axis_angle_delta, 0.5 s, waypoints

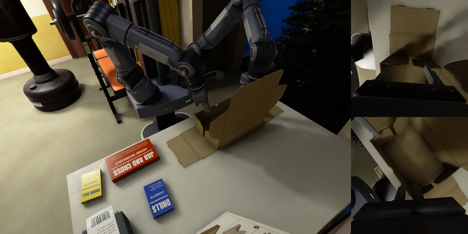R 431 13 107, 8 31 -95, 87 -48 -8, 19. L 475 206 84, -1 -1 -100, 100 6 -1, 82. Base. Camera 905 -318 611, -67 26 -69, 44 89 -9

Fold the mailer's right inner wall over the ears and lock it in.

right position: 3.4 -9.1 0.0; rotation: -0.27 0.21 -0.94 22.2; gripper: 0.0
left position: -0.1 0.2 -1.6; rotation: -0.04 0.98 0.18 1.1; gripper: 8.4
base: 0.0 0.0 0.0
